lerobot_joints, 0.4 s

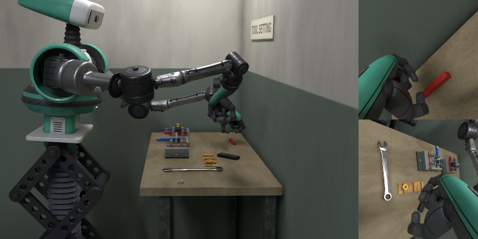R joints 86 34 -69 60 107 -97 -114, 572 -176 175, 32 10 -94, -71 69 -17, 12, tips 18 27 107, 18 66 107, 7 43 74, -10 40 66, -22 39 59. L joints 50 18 -26 67 2 -75 15, 664 286 42, -3 34 -94, -100 -9 0, 12, tips 17 -28 106, 17 -66 108, 6 -44 74, -10 -40 66, -21 -39 60. Torso joints 306. Base. Camera 374 -1639 442, 3 98 -17, 100 -3 0
{"right_j1.pos": 85.9, "right_j2.pos": 33.6, "right_j3.pos": -68.5, "right_j4.pos": 60.0, "right_j5.pos": 107.1, "right_j6.pos": -97.5, "right_j7.pos": -113.6, "right_grip.pos": 13, "right_thumb_x.pos": 17.7, "right_thumb_y.pos": 27.5, "right_thumb_z.pos": 106.6, "right_index_x.pos": 17.7, "right_index_y.pos": 66.4, "right_index_z.pos": 107.4, "right_middle_x.pos": 6.6, "right_middle_y.pos": 43.2, "right_middle_z.pos": 74.2, "right_ring_x.pos": -9.8, "right_ring_y.pos": 40.4, "right_ring_z.pos": 65.9, "right_little_x.pos": -21.6, "right_little_y.pos": 39.5, "right_little_z.pos": 59.4, "left_j1.pos": 49.6, "left_j2.pos": 17.8, "left_j3.pos": -26.1, "left_j4.pos": 67.4, "left_j5.pos": 1.9, "left_j6.pos": -75.3, "left_j7.pos": 14.7, "left_grip.pos": 13, "left_thumb_x.pos": 17.4, "left_thumb_y.pos": -27.6, "left_thumb_z.pos": 106.0, "left_index_x.pos": 17.3, "left_index_y.pos": -66.1, "left_index_z.pos": 107.9, "left_middle_x.pos": 6.3, "left_middle_y.pos": -43.8, "left_middle_z.pos": 74.4, "left_ring_x.pos": -9.7, "left_ring_y.pos": -40.2, "left_ring_z.pos": 66.1, "left_little_x.pos": -21.4, "left_little_y.pos": -39.0, "left_little_z.pos": 59.7, "t1.pos": 306.4, "forward.pos": 0.0, "left.pos": 0.0, "turn_left.pos": 0.0}

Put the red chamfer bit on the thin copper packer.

{"right_j1.pos": 85.9, "right_j2.pos": 33.6, "right_j3.pos": -68.5, "right_j4.pos": 60.0, "right_j5.pos": 107.1, "right_j6.pos": -97.5, "right_j7.pos": -113.6, "right_grip.pos": 13, "right_thumb_x.pos": 17.7, "right_thumb_y.pos": 27.6, "right_thumb_z.pos": 106.6, "right_index_x.pos": 17.7, "right_index_y.pos": 66.5, "right_index_z.pos": 107.4, "right_middle_x.pos": 6.6, "right_middle_y.pos": 43.2, "right_middle_z.pos": 74.3, "right_ring_x.pos": -9.9, "right_ring_y.pos": 40.6, "right_ring_z.pos": 65.2, "right_little_x.pos": -21.4, "right_little_y.pos": 39.1, "right_little_z.pos": 59.1, "left_j1.pos": 48.9, "left_j2.pos": 16.7, "left_j3.pos": -26.7, "left_j4.pos": 64.1, "left_j5.pos": 0.5, "left_j6.pos": -72.0, "left_j7.pos": 16.5, "left_grip.pos": 13, "left_thumb_x.pos": 17.4, "left_thumb_y.pos": -27.5, "left_thumb_z.pos": 106.0, "left_index_x.pos": 17.2, "left_index_y.pos": -65.8, "left_index_z.pos": 107.8, "left_middle_x.pos": 6.3, "left_middle_y.pos": -43.4, "left_middle_z.pos": 74.5, "left_ring_x.pos": -10.6, "left_ring_y.pos": -40.3, "left_ring_z.pos": 66.1, "left_little_x.pos": -20.8, "left_little_y.pos": -39.0, "left_little_z.pos": 59.9, "t1.pos": 306.4, "forward.pos": 0.1, "left.pos": 0.0, "turn_left.pos": 0.0}
